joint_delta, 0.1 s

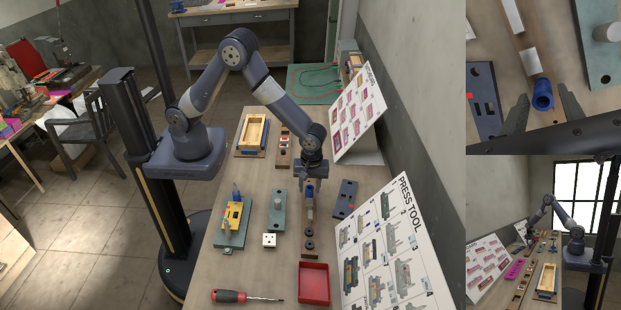R joints 17 50 83 0 47 -107, 521 -142 912, -1 0 -100, -100 1 1, 43. Torso joints 576. Base. Camera 481 -894 1680, -22 75 -62, 98 18 -12

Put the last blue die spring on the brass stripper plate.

R500503501500495500500
